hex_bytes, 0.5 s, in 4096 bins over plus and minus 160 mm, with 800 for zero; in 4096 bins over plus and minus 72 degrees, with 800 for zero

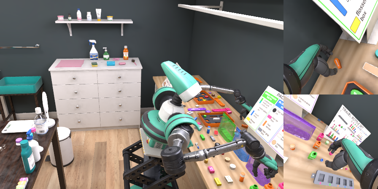R 567 752 780, -1 100 0, 100 1 -2, 35, tips 15 21 124, 24 72 126, 6 72 126, -10 40 66, -21 40 59. L 828 882 1493, 0 100 0, -89 0 46, 53, tips 15 -13 124, 24 -81 125, 6 -81 126, -10 -40 66, -21 -39 60. Base. Camera 953, 1 42 91, 100 -2 0

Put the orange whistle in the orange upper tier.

800800800800800800A328008008008008008008008008008008008008008008007FF7F888D8008007F35C780282F7FE8007CF8008017D2800800800800800800800800800800
